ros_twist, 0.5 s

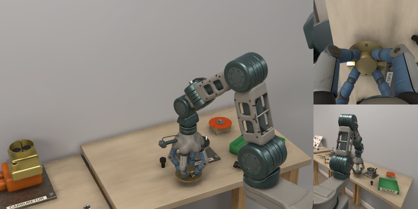R 532 -10 51, 0 0 -100, 39 -92 0, 41, tips 0 -28 157, 30 0 157, 0 31 157, -29 0 157. Base. Camera -460 1125 1142, 62 -62 -48, -72 -69 -4

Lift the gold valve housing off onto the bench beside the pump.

twist: {linear: {x: -0.003, y: 0.002, z: -0.048}, angular: {x: 0.00, y: 0.00, z: 0.00}}
gripper: {position: 0.026}
thumb: {thumb_x: 0.000, thumb_y: 0.000, thumb_z: 0.000}
index: {index_x: 0.000, index_y: 0.000, index_z: 0.000}
middle: {middle_x: 0.000, middle_y: 0.000, middle_z: 0.000}
ring: {ring_x: 0.000, ring_y: 0.000, ring_z: 0.000}
cmd_vel: {linear: {x: 0.000, y: 0.000}, angular: {z: 0.000}}
